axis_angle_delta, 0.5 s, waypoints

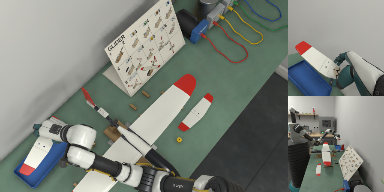R 638 -311 244, 33 -6 -94, 93 -17 33, 51, tips 15 14 124, 24 81 125, 7 80 125, -10 43 56, -22 42 51. Base. Camera 246 10 1441, 5 -43 -90, -98 -19 3

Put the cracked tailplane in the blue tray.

position: 3.7 -1.9 -16.4; rotation: 0.21 0.74 -0.64 18.8; gripper: 3.6; thumb: 0.1 1.7 -0.3; index: 0.0 -1.0 -0.1; middle: 0.0 -0.8 -0.1; ring: 0.0 0.0 0.0; little: 0.1 -0.1 0.1
base: 0.0 0.0 0.0
